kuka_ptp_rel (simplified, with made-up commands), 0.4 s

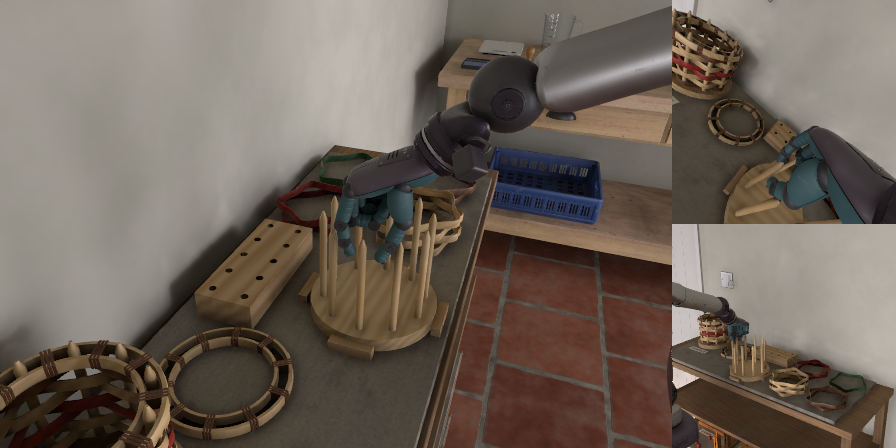R joints -35 8 -26 106 6 24 -3, 551 110 160, 10 2 -100, 98 16 10, 7, tips 22 28 124, 21 66 126, 6 35 74, -9 33 67, -20 34 60. Torso joints 581. Base. Camera 390 637 525, 31 -80 -52, -93 -36 1

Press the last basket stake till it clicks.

PTP_REL {A1 -7.84, A2 -1.90, A3 -4.18, A4 -2.40, A5 -17.15, A6 6.50, A7 23.31}
GRIP(8.3)
SET_thumb({thumb_x -1.8, thumb_y 2.2, thumb_z 0.7})
